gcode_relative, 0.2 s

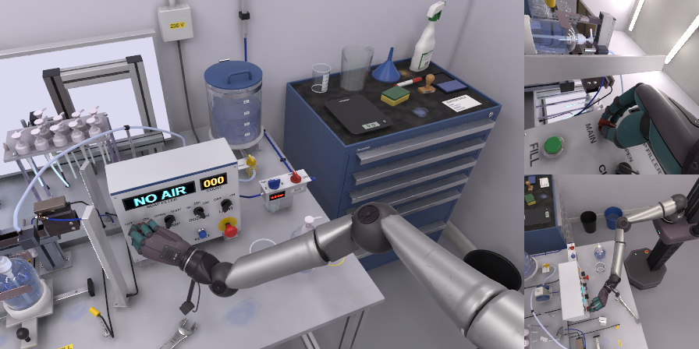R 697 459 1023, 94 27 -20, -6 73 68, 8, tips 15 34 125, 24 56 126, 6 58 125, -10 40 66, -21 39 59. Camera 29 418 1756, 69 -28 -67, -37 -93 0

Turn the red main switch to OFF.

G91 G1 X0.0 Y-0.1 Z0.0 A-13.7 B-3.5 C3.4 S3.9
M100 (thumb) 0.0 2.6 -0.1
M100 (index) -0.3 -0.3 -0.2
M100 (middle) 0.0 -1.0 0.1
